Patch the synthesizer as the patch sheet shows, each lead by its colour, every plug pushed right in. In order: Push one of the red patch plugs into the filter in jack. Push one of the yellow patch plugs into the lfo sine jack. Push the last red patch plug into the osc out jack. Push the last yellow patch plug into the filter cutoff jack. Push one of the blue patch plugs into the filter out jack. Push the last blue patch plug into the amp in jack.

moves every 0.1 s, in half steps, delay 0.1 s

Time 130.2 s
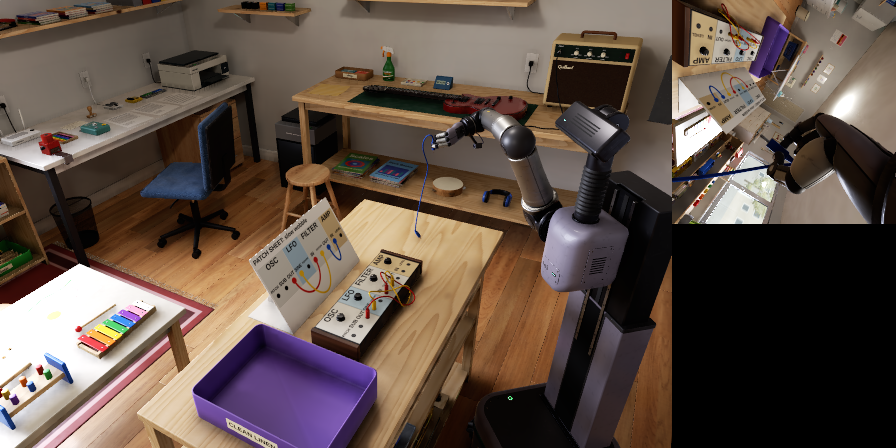C532 R572670640413537532464494407001t516529590i515547591m506538552r491537547e621642577

R443578413495482490500t502516491e494512465
R447576408495482493500t502513493i503487492r500500499
R450574405497482495500t502516491i503485489e496510465
R451574404498484499500t503518489i504483487e499508467
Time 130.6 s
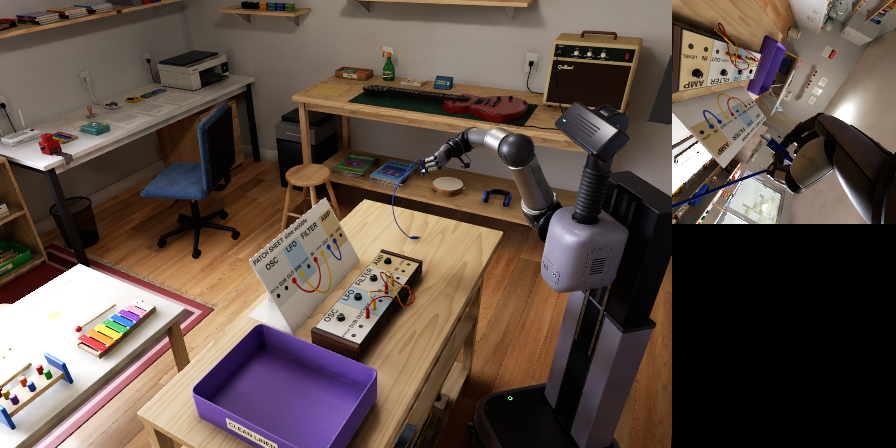C532 R562685624412542521474492404001t516529590i515547591m506538552r491537547e619645570

R453574405500484500500t503520487i505481485r500499500e497510470
R456578411502486501500t503523485i505479483e497508479
R458582415503488500500t504524483i506478481e493512483
R462588419504492501500e494504498
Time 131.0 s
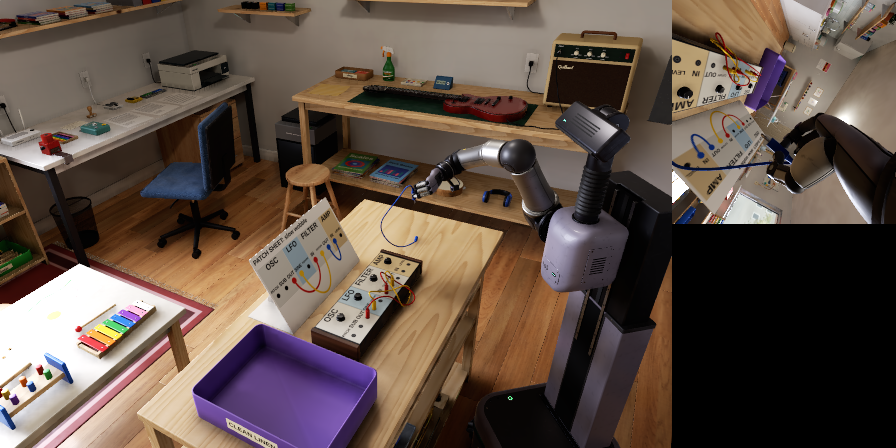C532 R553699608410542512483492402000t516529590i516547591m506538552r491536546e618647565

R464592420506494505500e494500510
R467592420509496508500e490500518
R466590417511496509500e484502524
R470586413514496512500e476510519
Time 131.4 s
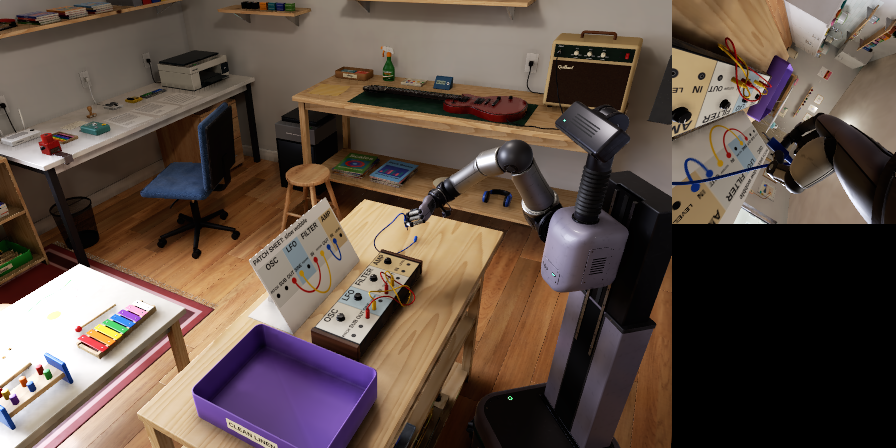C532 R545716594408539511487496401000t517530590i516547591m506538552r491536546e617648566

R473584412515496513500e467516519
R481582427514496515500e455530509
R488578447511498512500e449542500
R495562472e454540497
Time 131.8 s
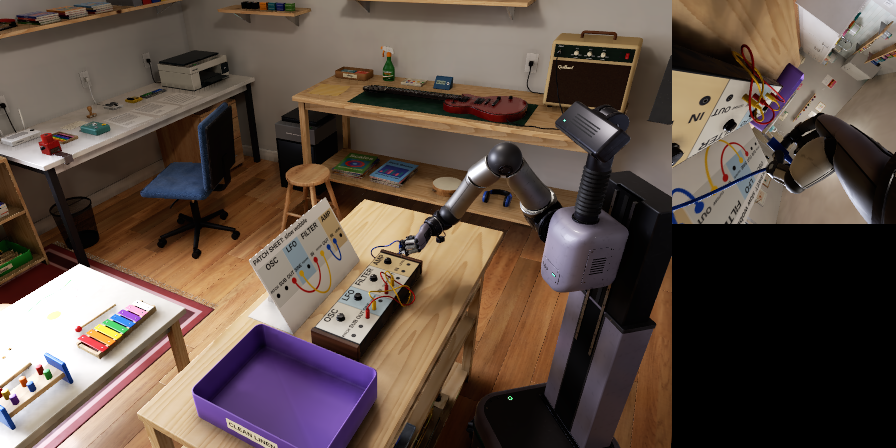C532 R540731580405530512489503401000t517530590i516547591m506538552r491536546e611650569

R498544487t502520487i505480484r500501500
R501522496t501516491i504483488m500501499r500501499
Rt501512494i503487492
Rt501511495i503488493
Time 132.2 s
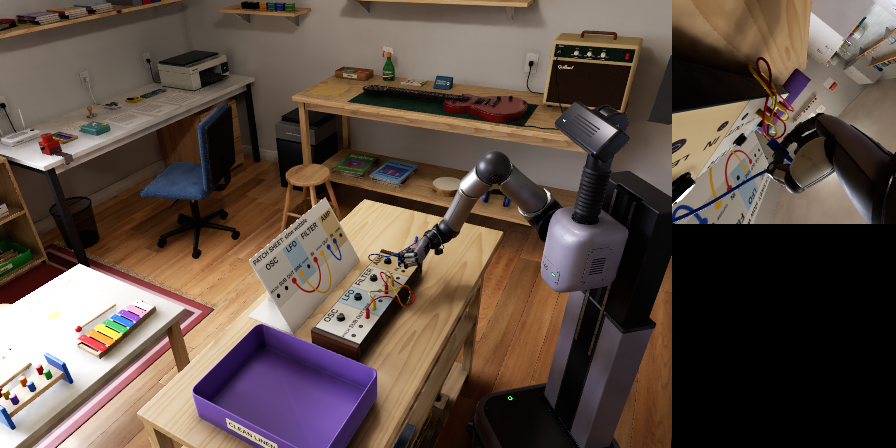C532 R540738577405528512489505401000t516529590i515547591m506538552r491537546e604656569

hold
hold
Rm500499501r500500501
hold
hold
R503498500
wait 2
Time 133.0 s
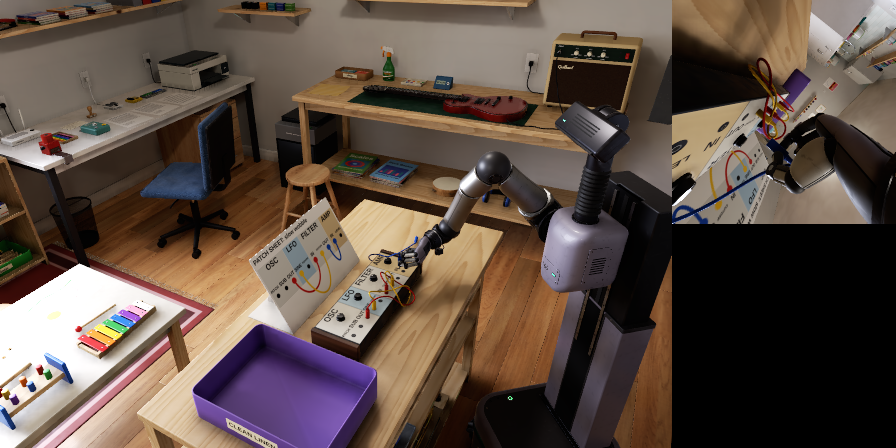C532 R540738577405528512489505401001t516529590i515547592m506538552r491537546e604657569

hold
R497508495
R494520492
R492530488
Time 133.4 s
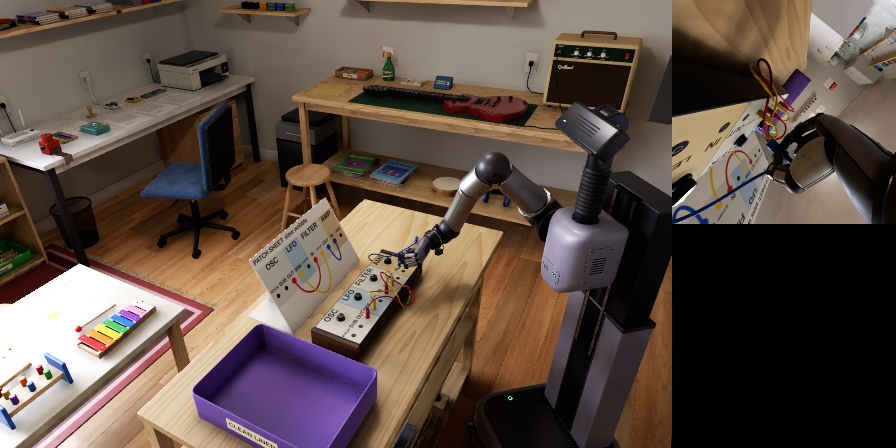C532 R540739577405528512489505401001t516529590i515547592m506538552r491537546e604657569

R492534488
R495530490
R498524493
R500518497
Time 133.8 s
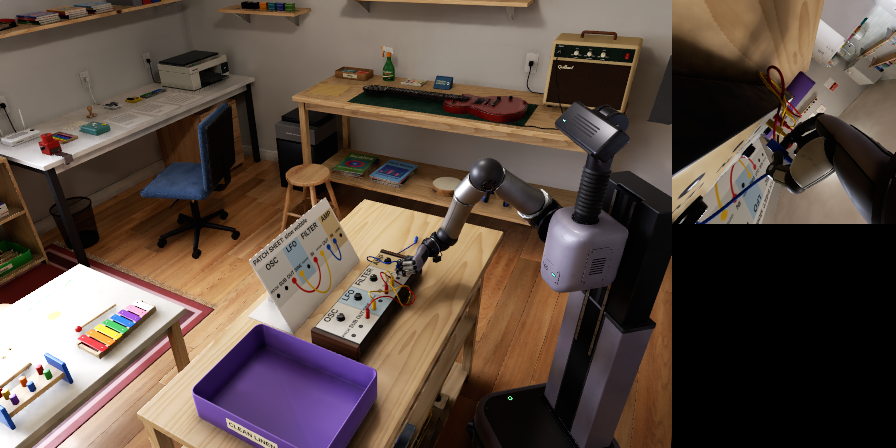C532 R538745575405528512489505401001t516529590i515547592m506538552r491537546e600661568

R501514498
R501508498
Rt501514493i503487492
Rt502516491i504485489
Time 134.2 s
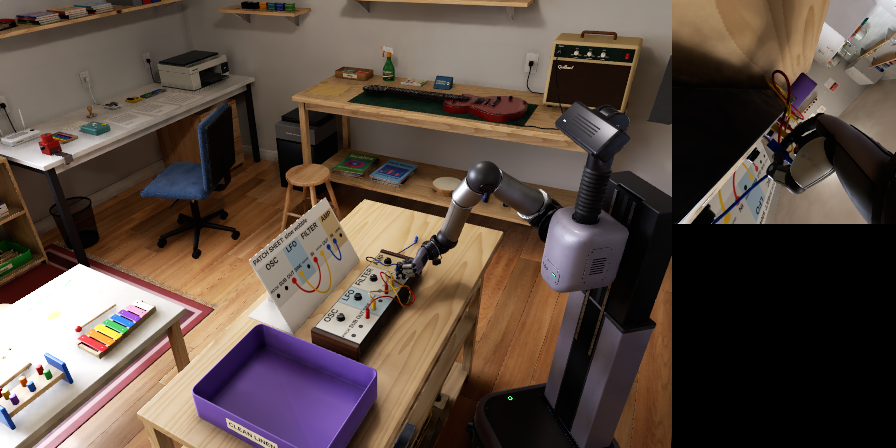C532 R538747575405528512489505401001t515529590i515547592m506538552r491537546e598663569

Rt502518489i504483487
Rt503521487i505481485
R501504498t504523484i506478481
R502510501t504524483i506477480
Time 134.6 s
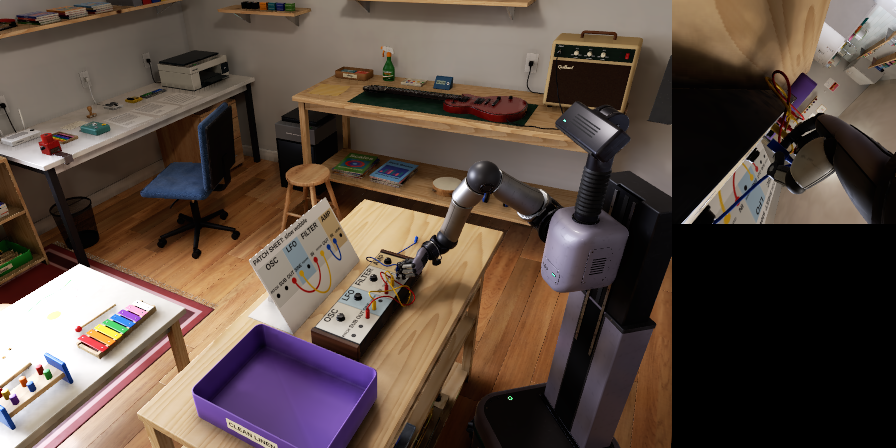C532 R538747575405528512489505401000t515529590i516547591m506538552r491537546e598663569

R502518501
R503522503
R503524503
R503524503
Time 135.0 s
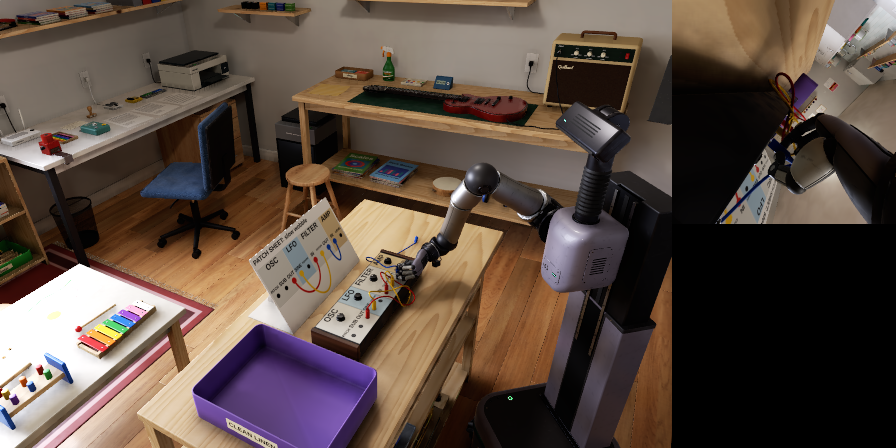C532 R538749575405527512489504401000t514530590i515547592m506538552r491537546e597665569

R502526504
hold
R499516504
R499506502
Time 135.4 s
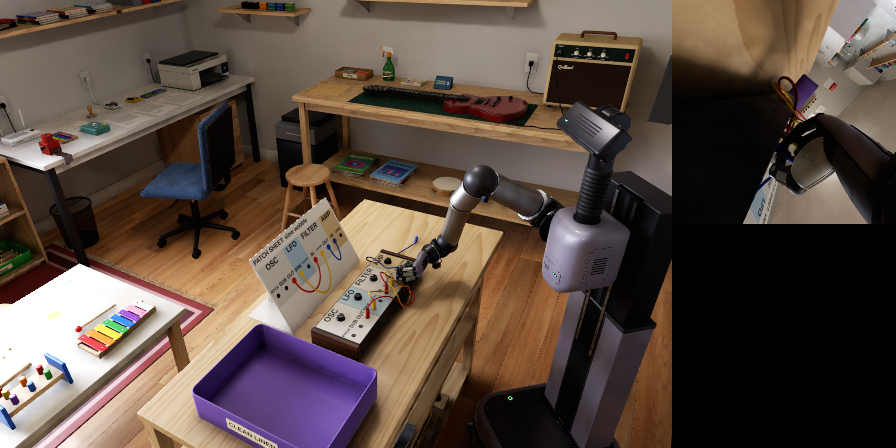C532 R539750575404527512489504401000t514530589i515547592m506538552r491537546e595667570

R500500500
R498498499
hold
R500500500
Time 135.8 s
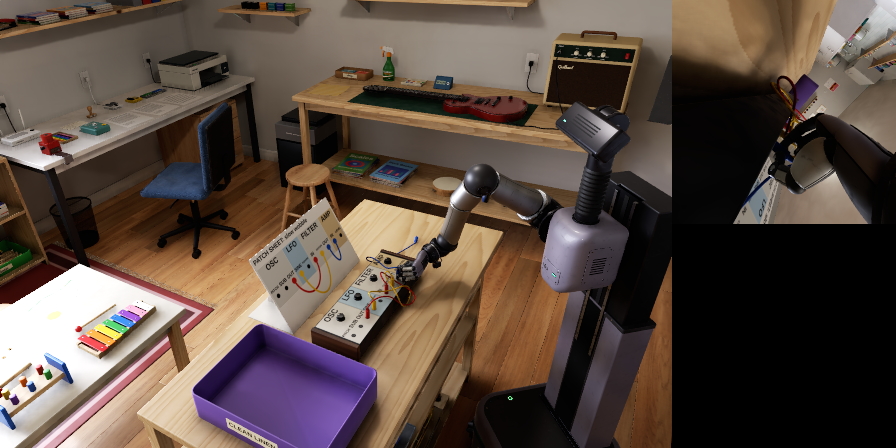C532 R538750575405528512489504401000t515530590i515547592m506538552r491537546e596666569

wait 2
Rt501513493i503487492
Rt499500500i500499500
Rt500498500i500501500
Rt501497500i500502500
Rt501497499i500503499
Rt500493500i499508499m500499502r500499502
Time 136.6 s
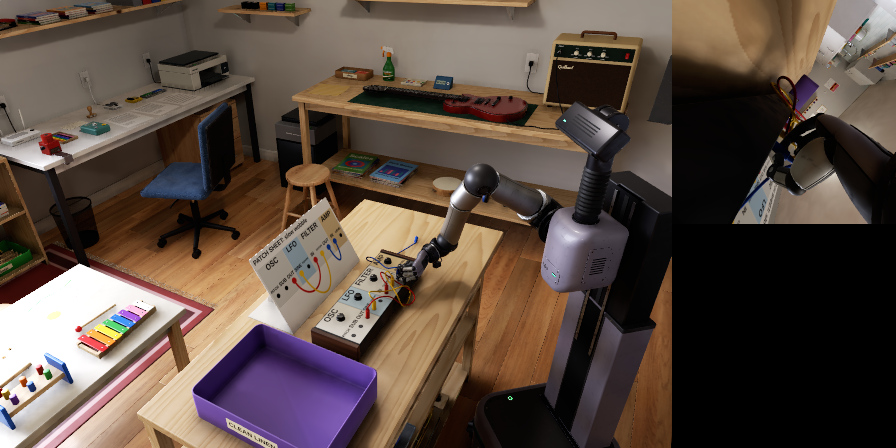C532 R538750575405528512489505401004t515527590i515550592m506538552r491537546e596666569

Rt499493501i499509499m500499506r500498505
Rt499496501i499506500m500499507r501498505
Rm500499506r501498506
Ri500499500m500500504
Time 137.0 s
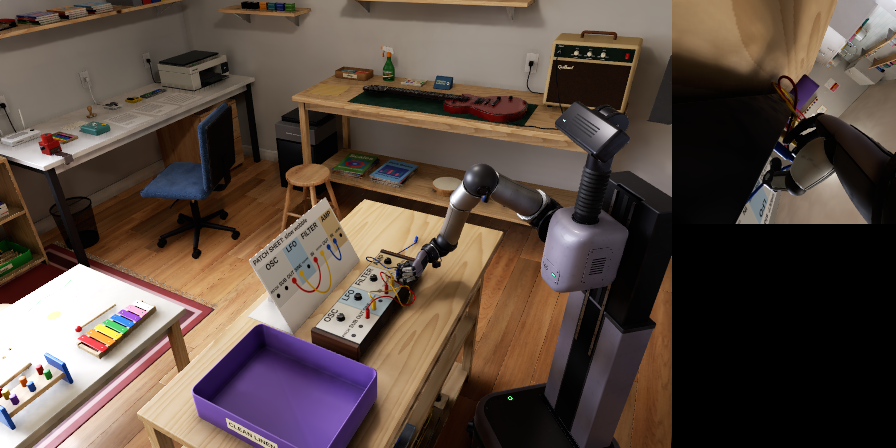C532 R538750575405528512489505401014t515521590i514558591m506536558r491535551e596666569

Ri500499500m500501503r500500503
Rr500500502
R504496498
R510494498
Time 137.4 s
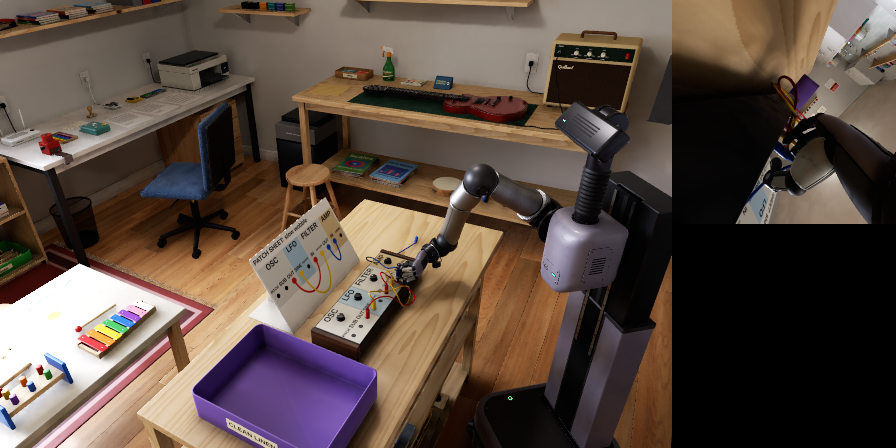C532 R538750575405528512489505401014t514521590i514557591m506537562r492534555e596666569

R521484497500498500500
R535474496501498498500
R541466504504494493500
R539468516506490484500
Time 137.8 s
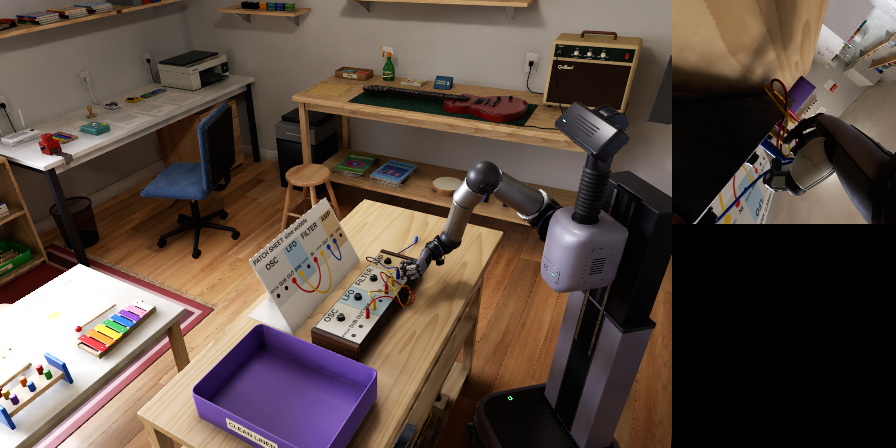C532 R542747575405529511490505401014t514521590i514557591m506537562r492534556e598663568

R530478532510484477500
R518490546512480471500
R509498559516478469500
R504500568518476468500
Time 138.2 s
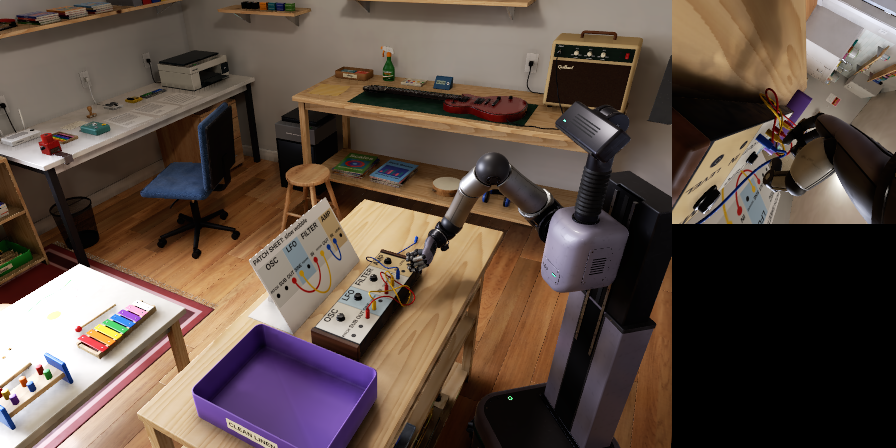C532 R547744581409542504501512401014t514521590i514557591m506537562r492534556e603657569

R503500575521476468500
R505500576522476469500
R506498575524476470500
R509498572524476470500
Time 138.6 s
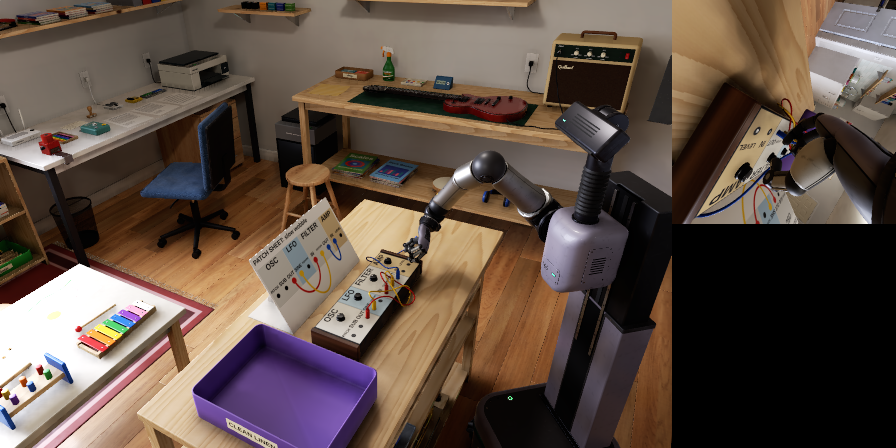C532 R548745594419559497519522404014t514521590i514557591m506537562r492534556e602658572

R510498567524476470500
R510502565524478470500
R510506562524478470500
R511510560525480469500
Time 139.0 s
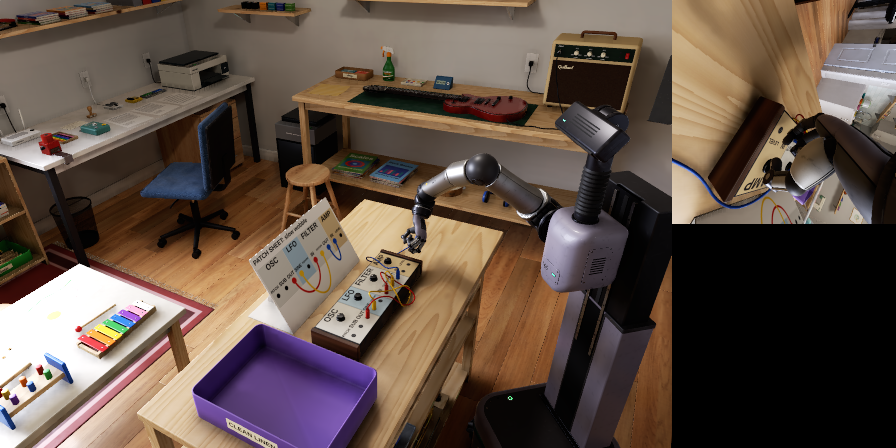C532 R550746607432573496538530412014t514521590i514557591m506537562r492534556e598661575

R511516557525480469500
R511518555525482469500
R509520550523482467500
R510520549523482467500
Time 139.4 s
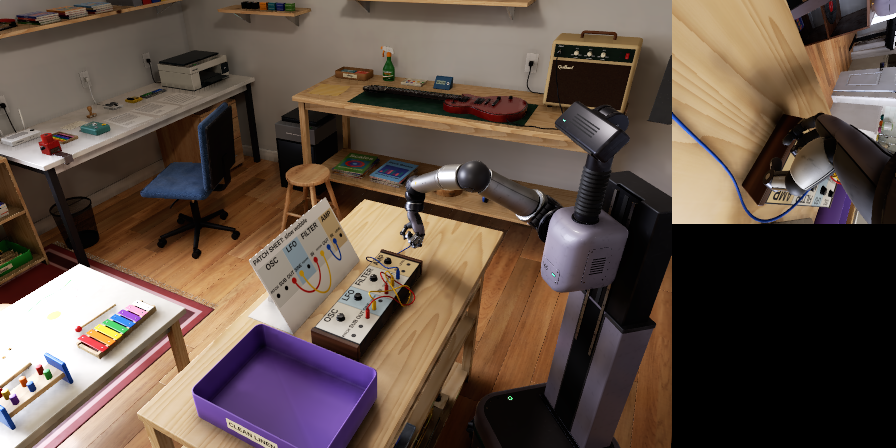C532 R553749618448586500555533423014t514521590i514557591m506537562r492534556e594667577

R510522546523482467500
R510520543521484468500
R510520540522486466500
R511518539520486465500
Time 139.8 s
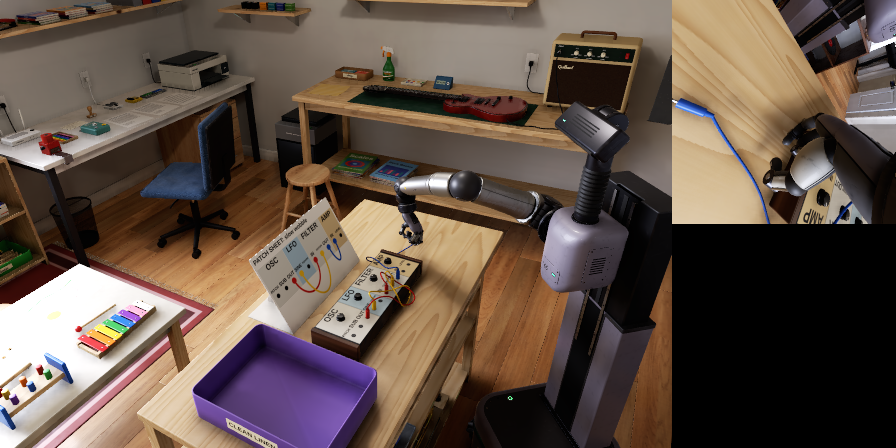C532 R555753626467594508569530434014t514521590i514557591m506537562r492534556e589676579

R511516536520486465500
R512514535519486463500
R513514533519486463500
R515514532519486463500
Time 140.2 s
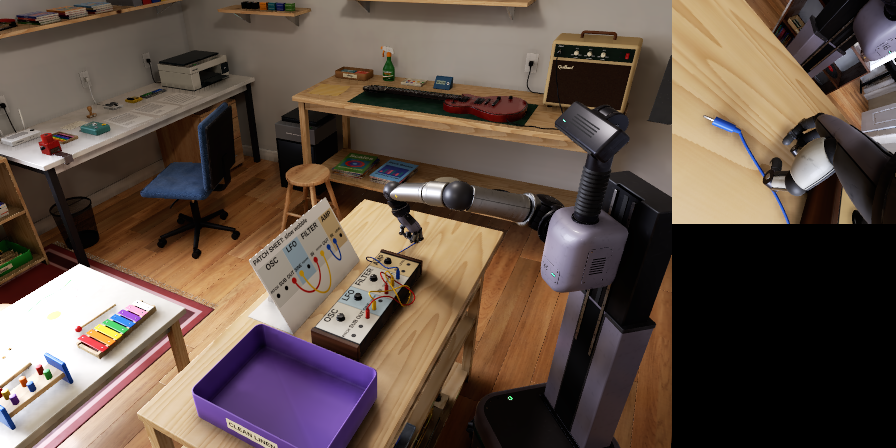C532 R557757634488598517580520444014t514521590i514557591m506537562r492534556e585685581

R515514529519488463500
R513514528516488464500
R513512522512490468500
R510510516509492478500
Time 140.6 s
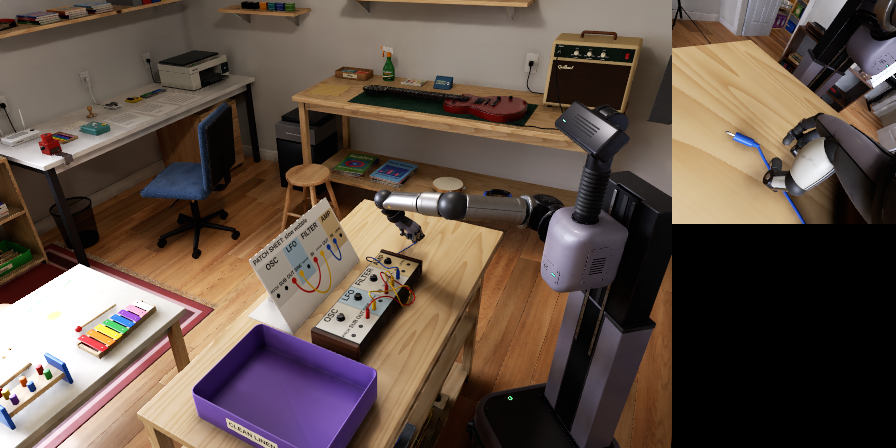C532 R560759639509596527587506452014t514521590i514557591m506537562r492534556e583695584

R508504509506496487500
R506500502502498494500
hold
hold
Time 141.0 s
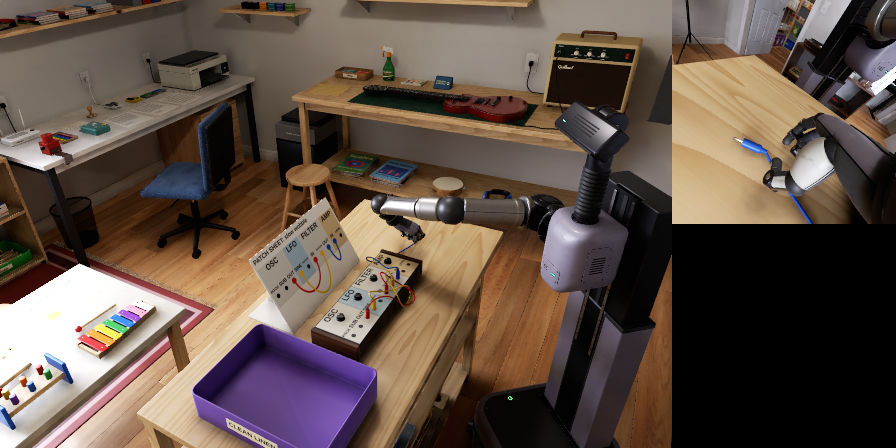C532 R562760641516594531589500454014t514521590i514557591m506537562r492534556e582700586

hold
R506504505500492500500
R512512513500482500500
R520520523500470500500
R523524528500464500500
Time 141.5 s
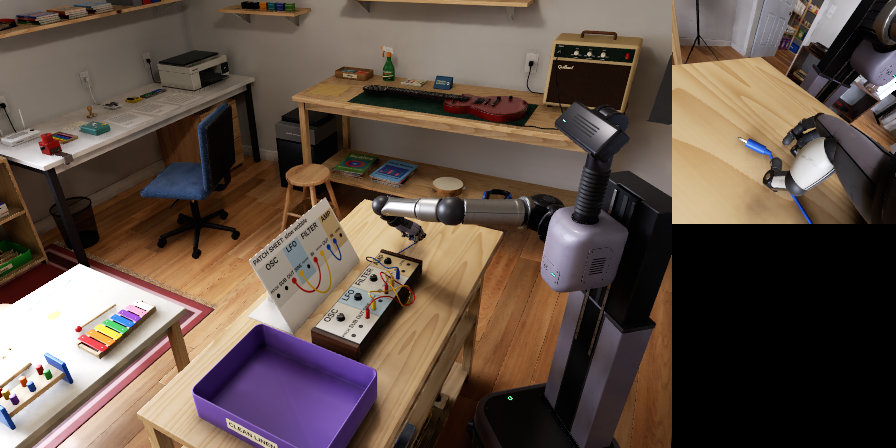C532 R563762643514594531592500460014t514521590i514557591m506537562r492534556e582700586

R520528526500470500500
R514530518502482501500
R508528509
R505520504
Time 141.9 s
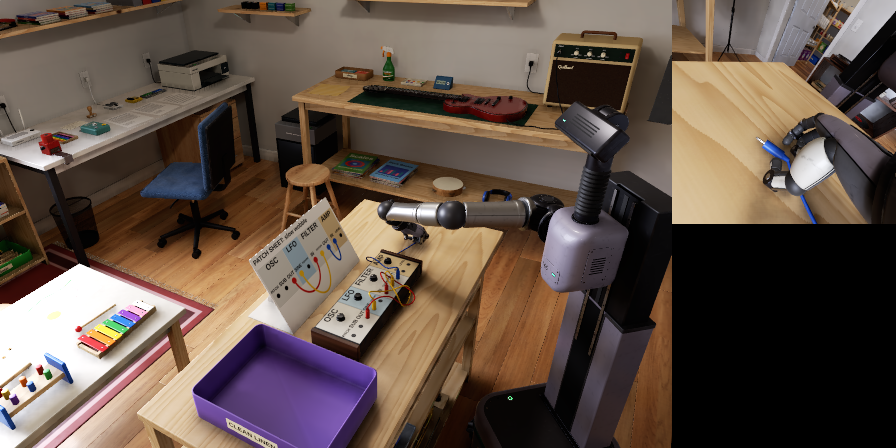C532 R565767647509594533597500476014t514521590i514557591m506537562r492534556e582702583

R503510500
hold
hold
Rt500505501i500496501
hold
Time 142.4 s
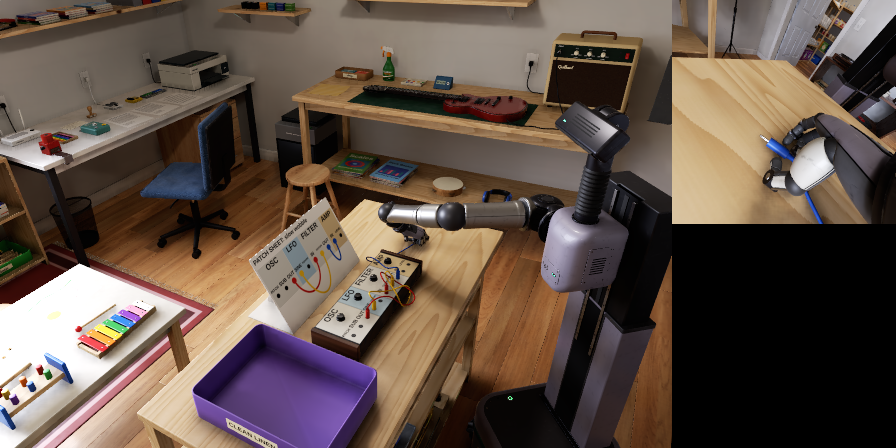C532 R566769648508594534597500476013t515521590i514557591m506537562r492534556e582703583

Ri501496500
R501504498i501495500
Ri500495500
R503504500498500499500t499499500i500495500
